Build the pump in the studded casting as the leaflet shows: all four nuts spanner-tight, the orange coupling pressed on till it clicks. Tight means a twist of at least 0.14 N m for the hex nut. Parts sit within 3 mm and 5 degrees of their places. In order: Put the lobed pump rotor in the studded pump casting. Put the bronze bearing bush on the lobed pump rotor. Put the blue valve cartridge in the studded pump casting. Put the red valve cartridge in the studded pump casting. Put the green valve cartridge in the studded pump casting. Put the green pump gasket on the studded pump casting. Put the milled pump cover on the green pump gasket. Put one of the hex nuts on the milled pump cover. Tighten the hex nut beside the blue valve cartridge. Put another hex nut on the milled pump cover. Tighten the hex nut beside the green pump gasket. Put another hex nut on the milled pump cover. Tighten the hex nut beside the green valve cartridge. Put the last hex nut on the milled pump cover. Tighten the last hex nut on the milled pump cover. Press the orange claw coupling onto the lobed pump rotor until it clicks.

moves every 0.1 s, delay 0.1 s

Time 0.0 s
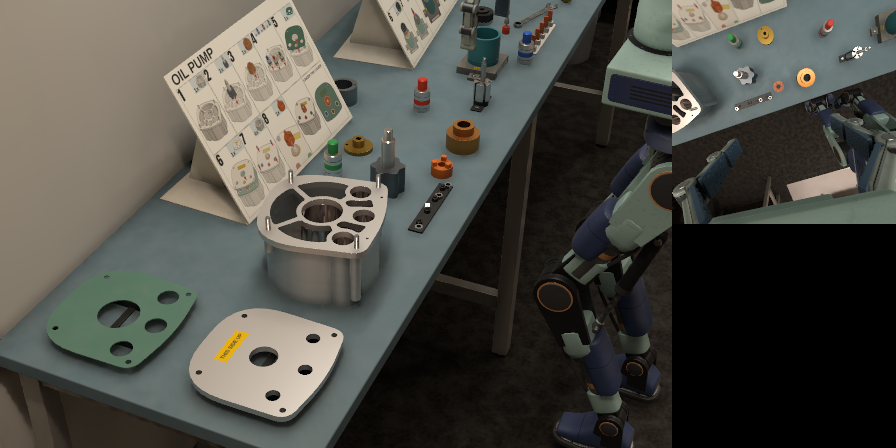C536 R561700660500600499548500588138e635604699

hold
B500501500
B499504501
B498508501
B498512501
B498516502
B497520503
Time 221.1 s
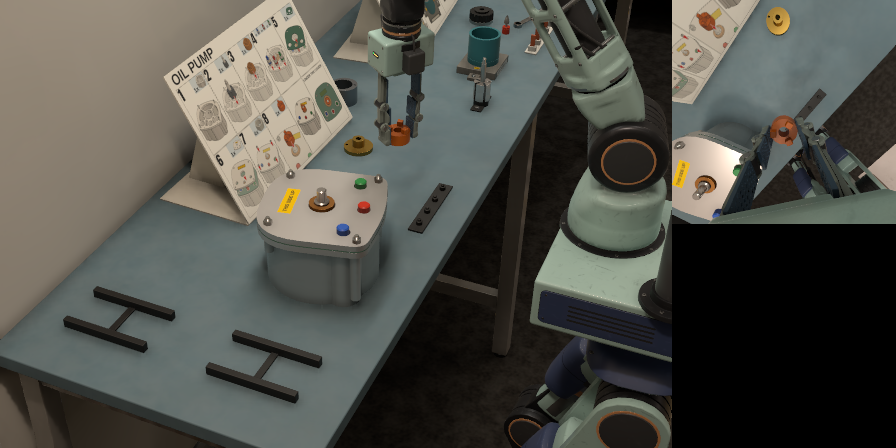C536 R521732635499600500588501548041e553614569

R470480461
R470480462500499500500e508495479
R469480461e506496480
R470481461499499500500e505497483
R470483461499499500500
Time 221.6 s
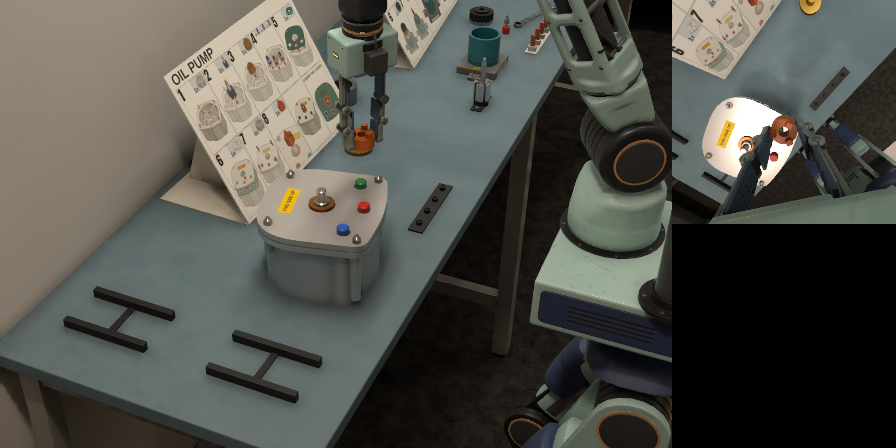C536 R505721613499600500587500549041e558610557

R470493462
R472505464500499500500
R480519475
R491528489499499501500
R498524497
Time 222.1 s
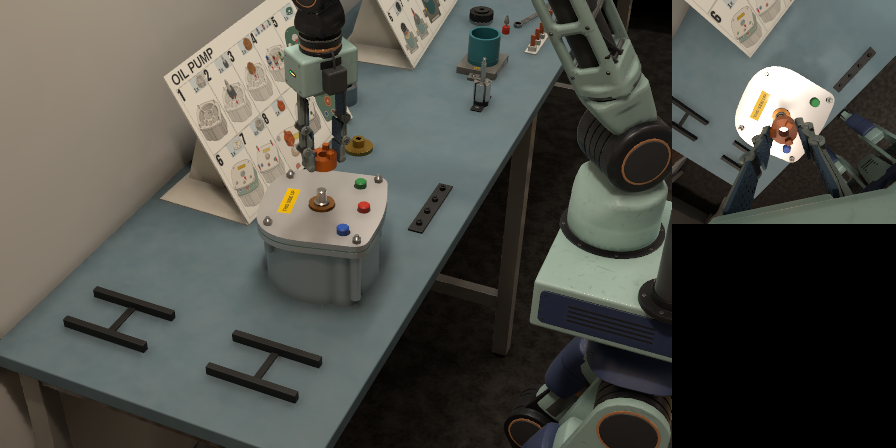C536 R490721594501600500586499551041e555612550

R501515500
R501507500
hold
hold
hold
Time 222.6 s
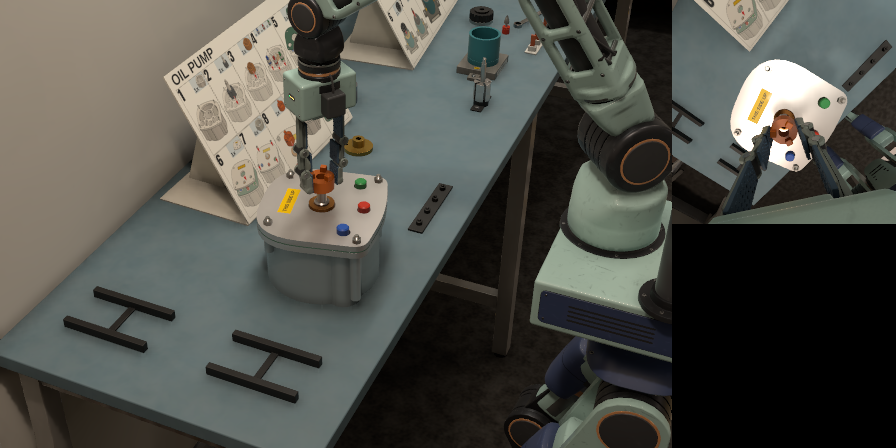C536 R490729594499600499586501551041e552614550

R500501501501500500500
R500503502
R500505501
R500506501
R500506500
R500506500
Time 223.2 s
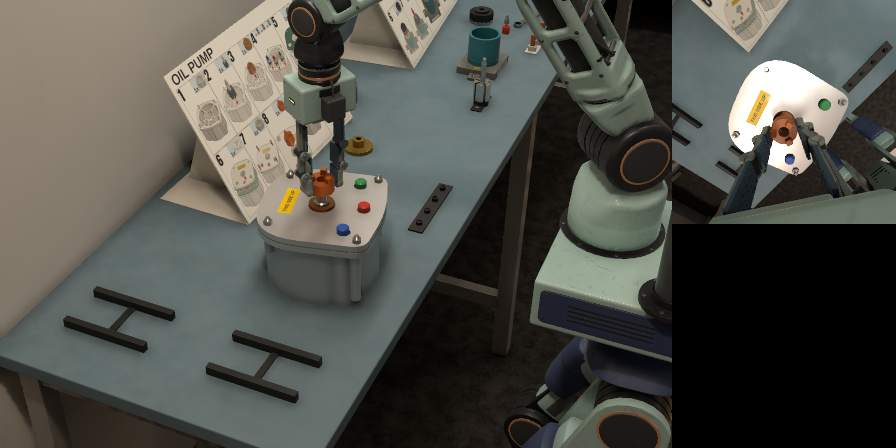C536 R490730594499600500586501551041e550614550

R500506500
R500507501
R500508501
R500510501
R500509501
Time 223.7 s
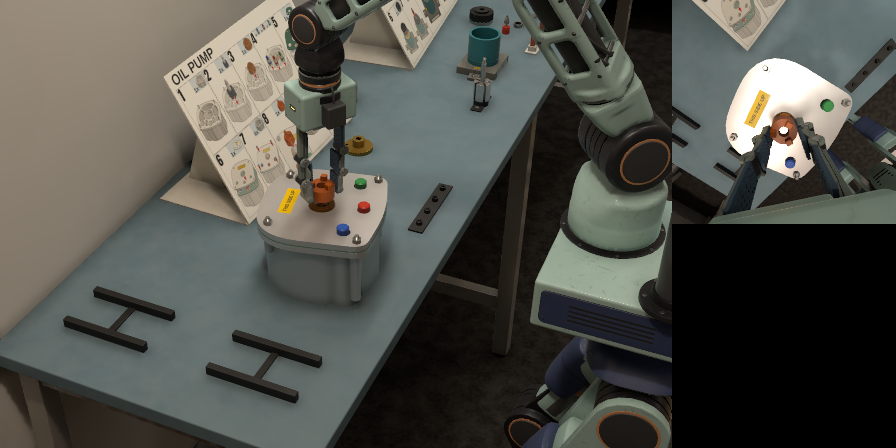C536 R490733594499600500586501551041e549615550

R500511501
R500512501
R500513501
R500510501
hold
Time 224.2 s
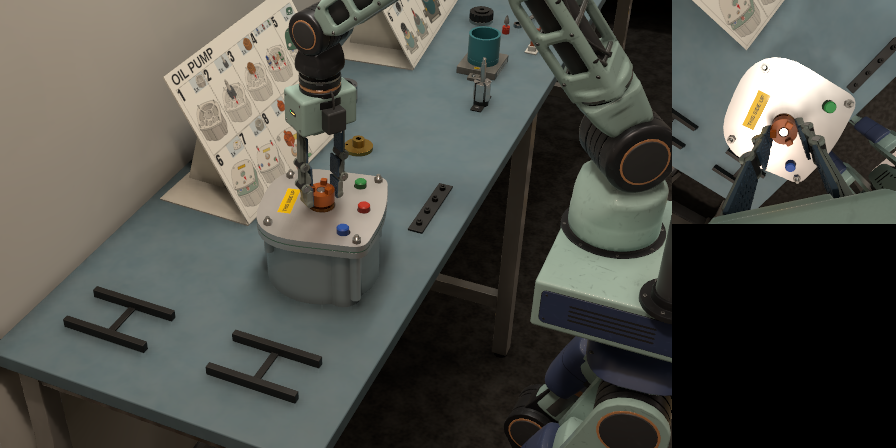C536 R490735594499600500586501551041e548616551

hold
hold
R500507501
R500505501
R500502501
R500499501
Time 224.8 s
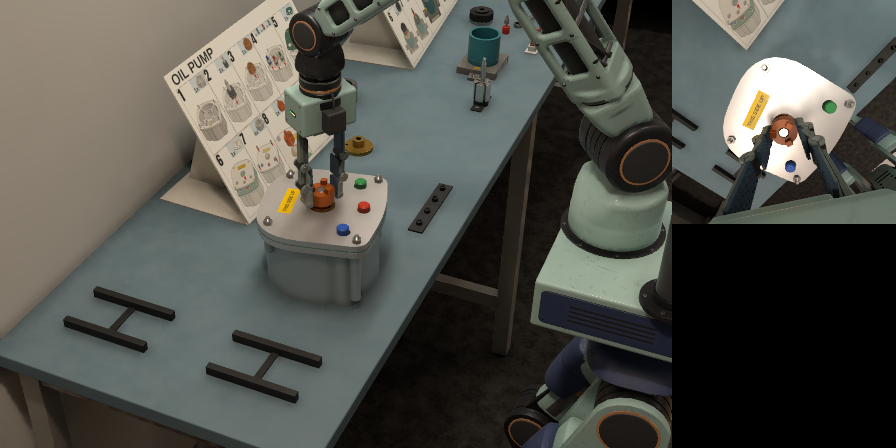C536 R490735594499600500586501551041e548616551

R500497501
R500495501
hold
hold
R500495500
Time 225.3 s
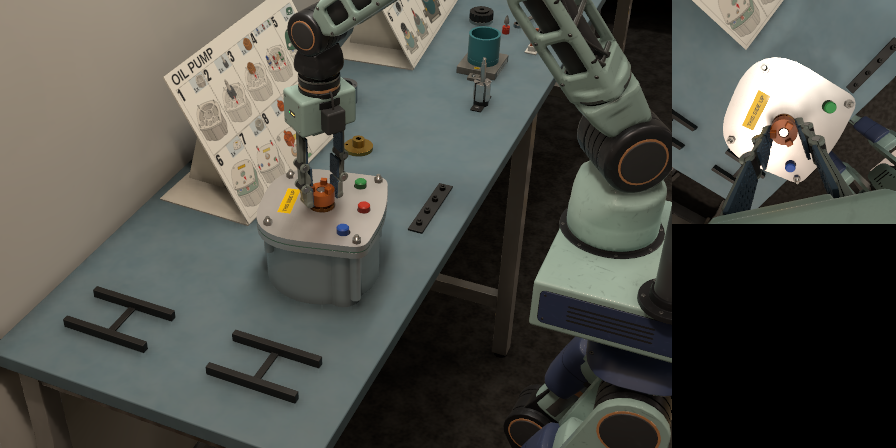C536 R490735594500600500586501551041e548616551

hold
R500495500
hold
hold
R500497500
R500499500500500500521
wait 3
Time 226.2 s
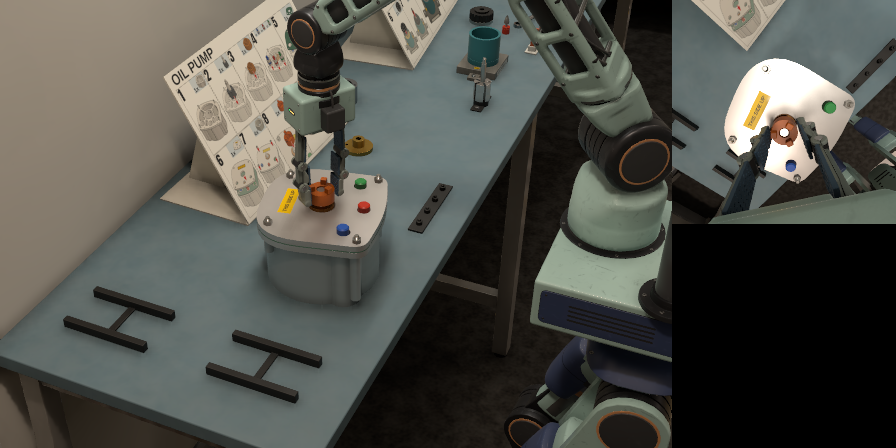C536 R489735594499600500586501551051e548616551

hold
R501497500
R501490500
R500479500e510495496
R500470500500500500518
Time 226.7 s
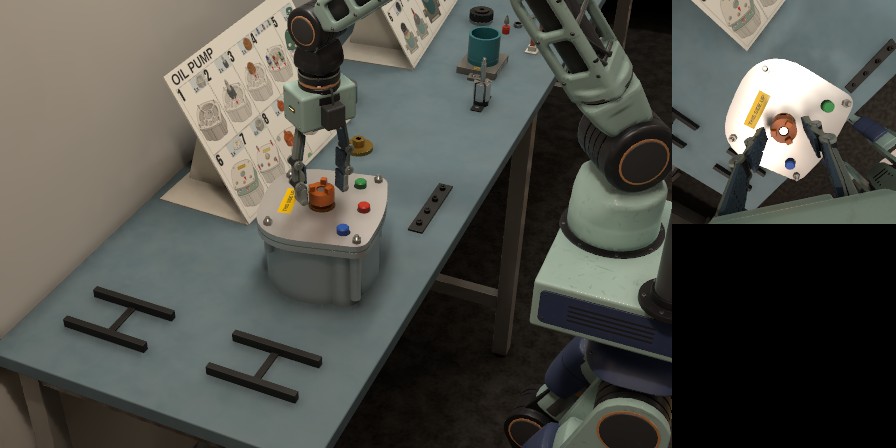C536 R490733594499600500586501551062e549615551

R500461499
R500457500
R500458500
R500466500
R500477500
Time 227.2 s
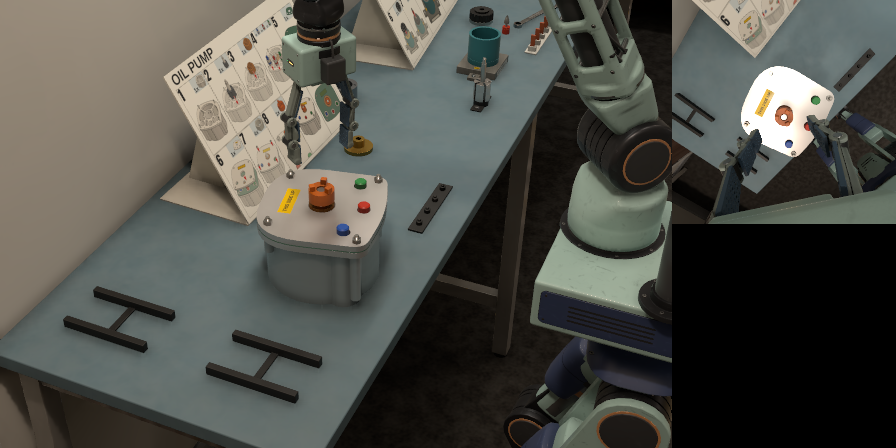C536 R490712594499600500586501551080e559610550

R500486500
R499493500
hold
hold
hold
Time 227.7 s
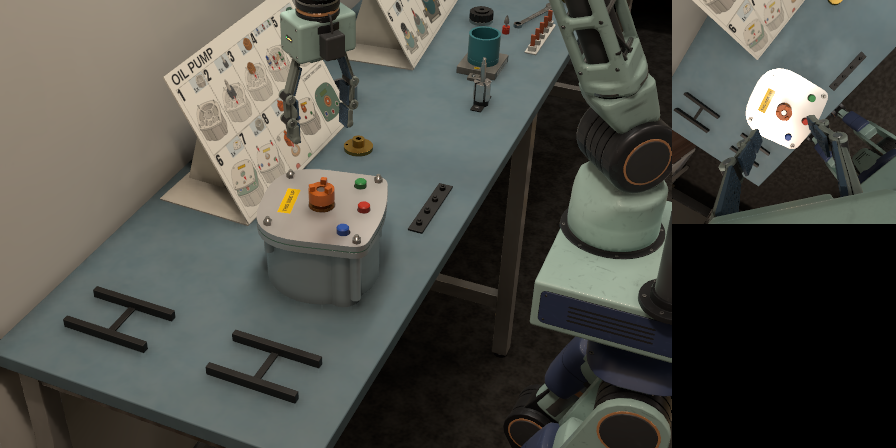C536 R490705594499600500586501551080e562609551

hold
R500505500500500500482
R500512500
R501523500
R500532500
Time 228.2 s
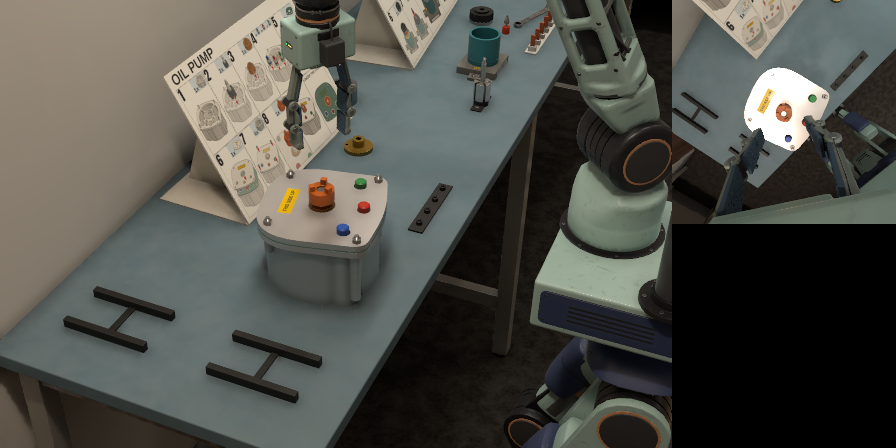C536 R490708594500600500586501551065e561609551

R500540500
R500543499e479510497
R501538500e481510497
R500530500
R500521500
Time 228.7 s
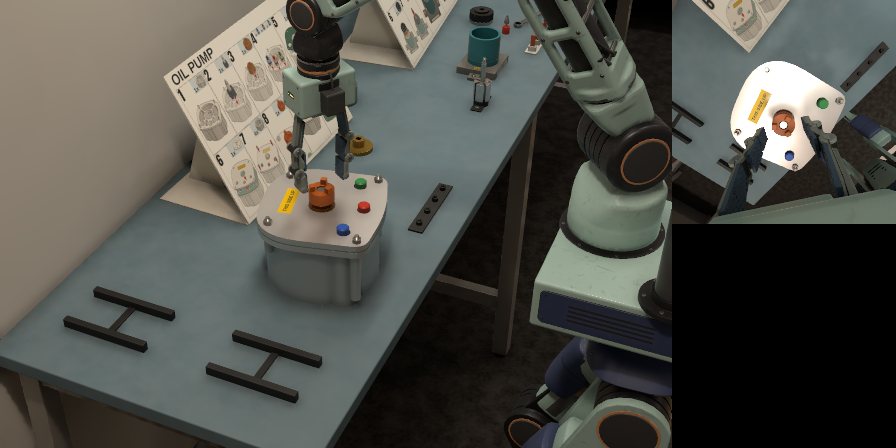C536 R490729594500600500586500551062e551614550

R500514500500500501470
R500506500
R500502500
hold
hold
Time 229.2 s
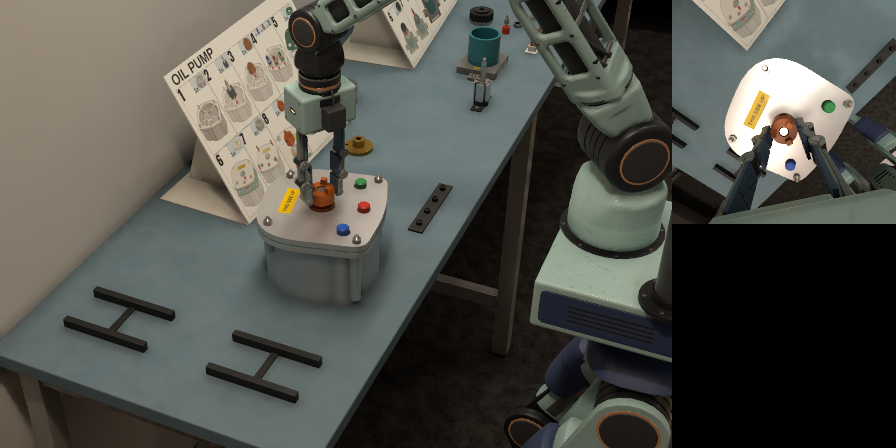C536 R490734594499600500586501551041e548616550

R501502500
R501505500
R501507500
R501509500
R501510500
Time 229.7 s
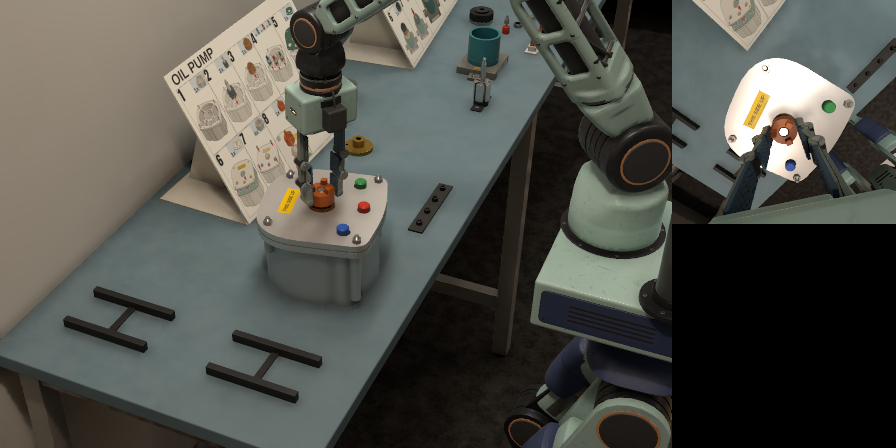C536 R490735594498600500586502551041e548616550

R501512500
hold
hold
hold
R501509500
R501506500
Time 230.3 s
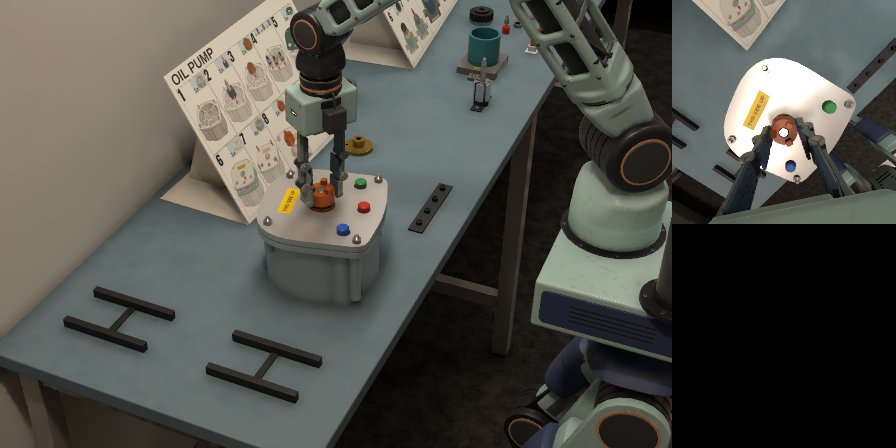C536 R490735594498600500586502551041e548616550

R501504500
R501501500
R501499500
R501498500
R500497500
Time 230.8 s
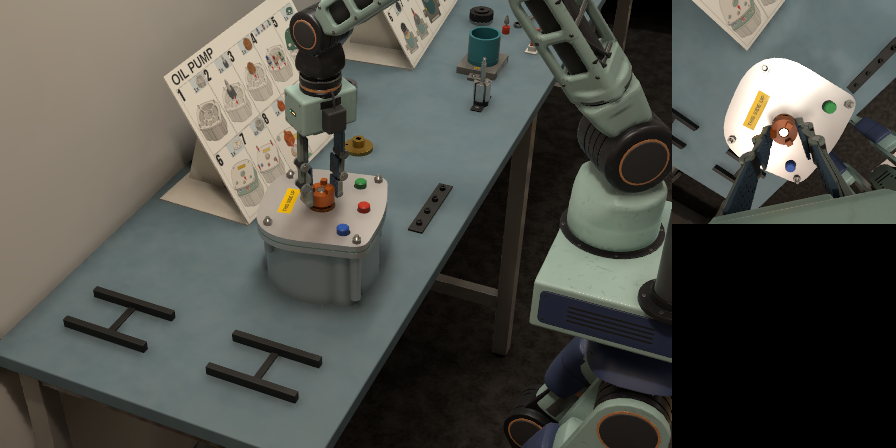C536 R490735594499600500586501551041e548616550

hold
hold
R501499500
R501500500500500500521
hold
R500501500
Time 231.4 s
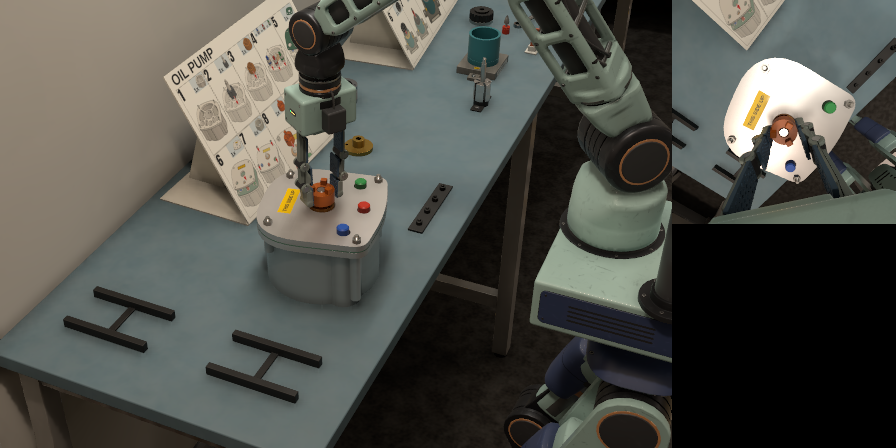C536 R490735594499600500586501551043e548616550

hold
R500500499
R500495500
R500489500
R500479500
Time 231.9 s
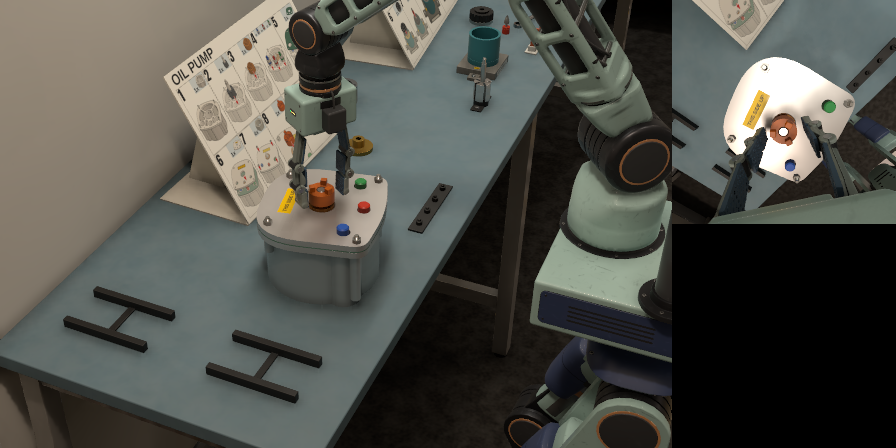C536 R490734594499600500586501551062e549615550

R500470500500500500518
R500461500
R500456500
R500458500
R500465500
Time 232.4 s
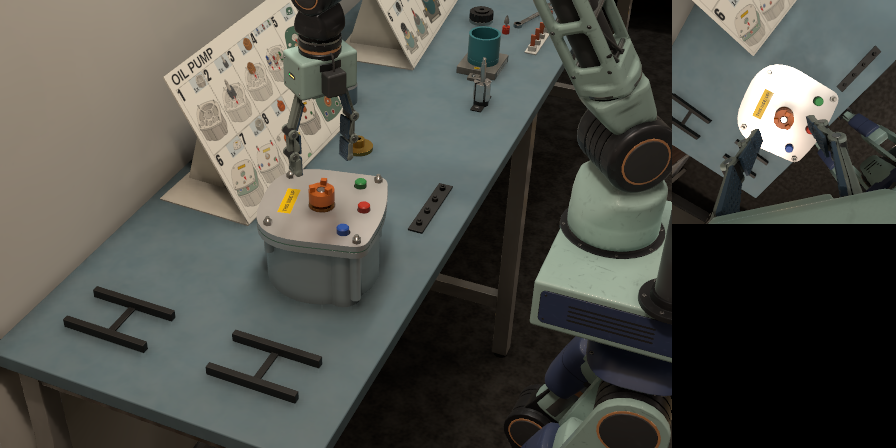C536 R490717594498600500586501551080e558610550

R500476500
R500486500
R500494500
hold
hold
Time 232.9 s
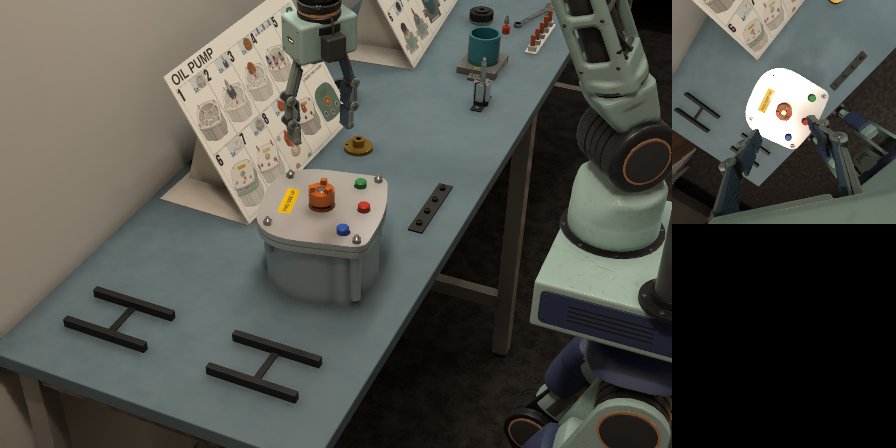C536 R490705594499600500586501551080e563608551

hold
hold
hold
hold
hold
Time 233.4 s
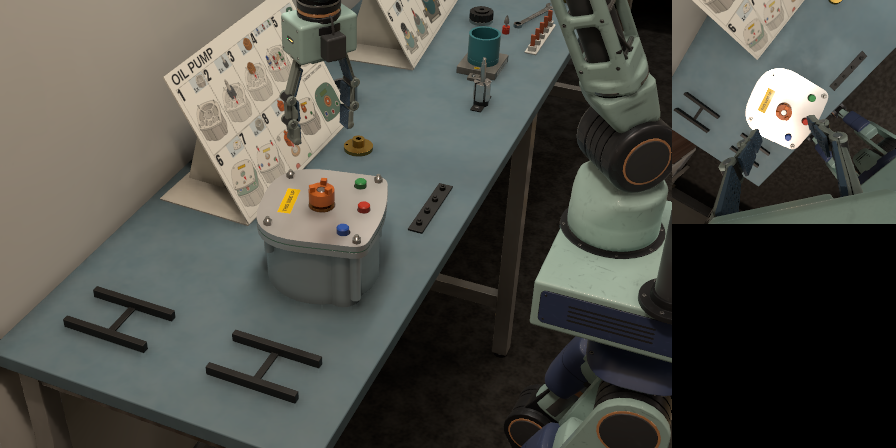C536 R490705594499600500586501551080e562608551

hold
hold
hold
hold
hold
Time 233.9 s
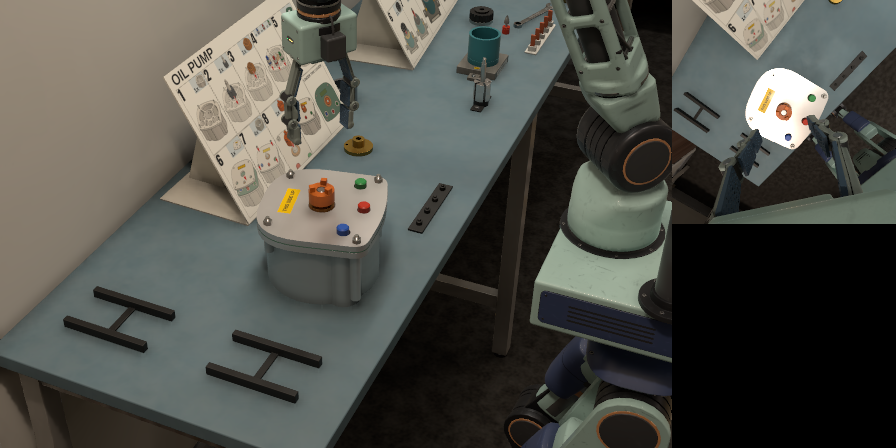C536 R490705594499600500586501551080e562608551

done
